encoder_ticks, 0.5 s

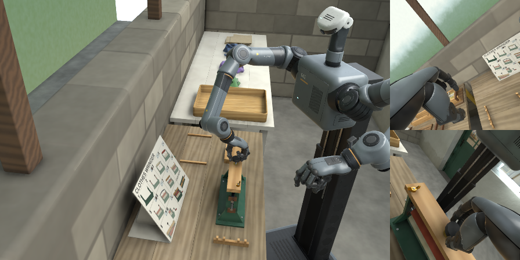R joints 101 25 -128 73 -25 74 34, 442 -10 259, 1 0 -100, -100 4 -1, 31, tips 17 23 124, 26 71 125, 6 70 125, -13 40 67. L joints 35 145 -73 120 24 29 82, 443 493 510, 27 -7 -96, -93 23 -28, 26, tips 16 -18 124, 26 -75 125, 6 -44 75, -13 -40 67. Torso joints 831. Base. Camera 1028 1175 1225, -26 -80 -53, -95 30 2
3195,2334,589,2883,1767,2888,2436,31,17,23,124,26,71,125,6,70,125,-13,40,67,2445,3702,1222,3408,2316,2380,2986,26,16,-18,124,26,-75,125,6,-44,75,-13,-40,67,831,0,0,2048

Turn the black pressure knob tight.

3180,2420,594,2965,1828,2758,2598,14,20,50,115,25,57,121,6,59,120,-13,40,62,2445,3704,1222,3410,2316,2380,2986,25,16,-18,124,26,-75,124,6,-44,75,-13,-40,67,831,0,0,2048
